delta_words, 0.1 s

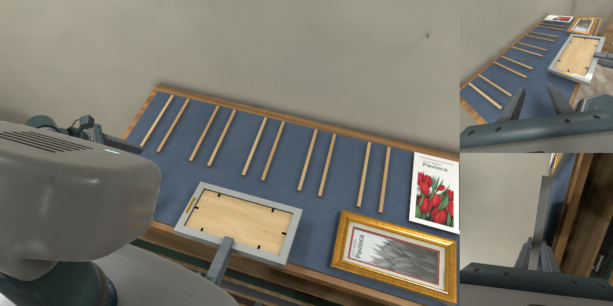R -13 943 456, 36 7 93, 4 100 -9, 23. L -249 861 668, 71 67 23, 31 0 -95, 60. Base. Camera 1004, -1 78 63, 100 1 0

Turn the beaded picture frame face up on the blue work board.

R right 4 up 19 away 9 tipnear 3 tipright 2 close 23 L right 0
